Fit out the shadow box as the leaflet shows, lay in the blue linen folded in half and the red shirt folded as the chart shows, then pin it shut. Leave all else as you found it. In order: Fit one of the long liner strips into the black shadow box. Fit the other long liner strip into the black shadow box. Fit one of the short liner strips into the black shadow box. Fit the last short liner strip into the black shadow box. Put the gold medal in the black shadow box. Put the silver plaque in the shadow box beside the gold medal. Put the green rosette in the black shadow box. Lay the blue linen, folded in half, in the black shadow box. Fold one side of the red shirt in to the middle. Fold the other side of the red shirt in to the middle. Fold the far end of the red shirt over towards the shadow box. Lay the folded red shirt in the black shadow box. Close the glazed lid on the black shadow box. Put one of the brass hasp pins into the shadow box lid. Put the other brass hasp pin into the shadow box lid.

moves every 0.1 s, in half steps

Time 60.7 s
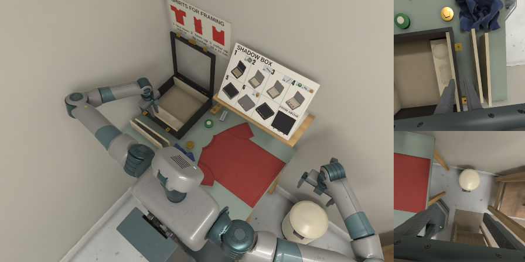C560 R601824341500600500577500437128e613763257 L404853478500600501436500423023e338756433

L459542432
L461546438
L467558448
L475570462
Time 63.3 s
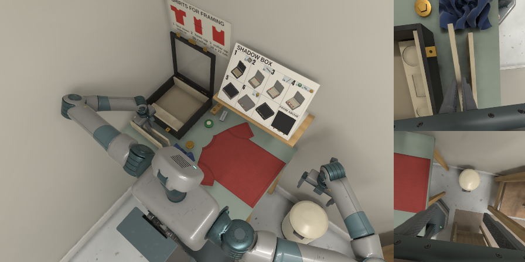C560 R601824341500600500577500437128e613763257 L396869465500600500438500422011e335755430

L500388496
L503394497
L508406499500496500500
L524434506500482500500
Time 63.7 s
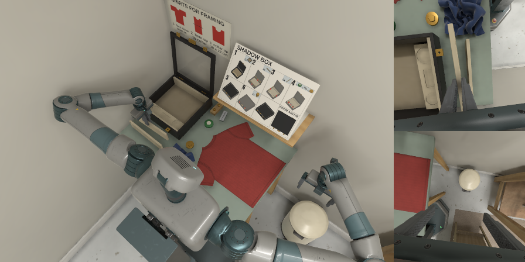C560 R601824341500600500577500437128e613763257 L397851465500600501439501421011e331749424

L539462513500470500500
L549486516500462500500
L552494519500460500500
L553496521500458500500
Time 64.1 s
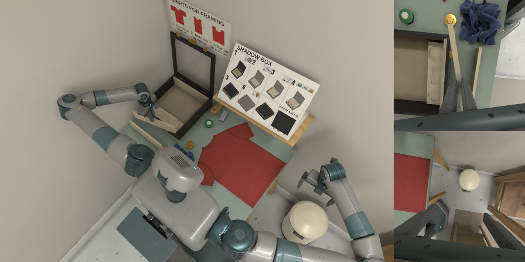C560 R601824341500600500577500437128e613763257 L405848468500600500458500409011e334752428

L552496519499458498500
L554496518499460498500
L554496518500460500500
L554498518500460500500
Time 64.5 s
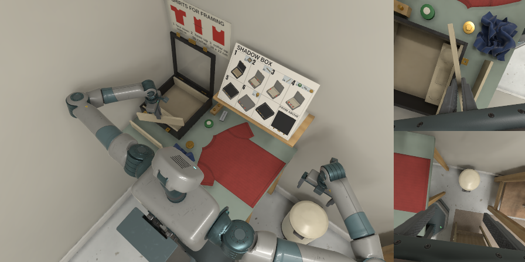C560 R601824341500600500577500437128e613763257 L414848471500600499482499402011e339758435

L554498518502458499500
L554496518502458499500
L554496518502458499500
L554496518500460500500
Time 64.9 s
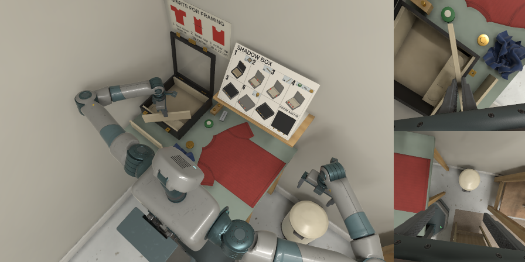C560 R601824341500600500577500437128e613763257 L424848475500600500508500400011e346763441

L554496518500460500500
L552496519500460500500
L553496516500458500500
L552496519502458499500e549520533
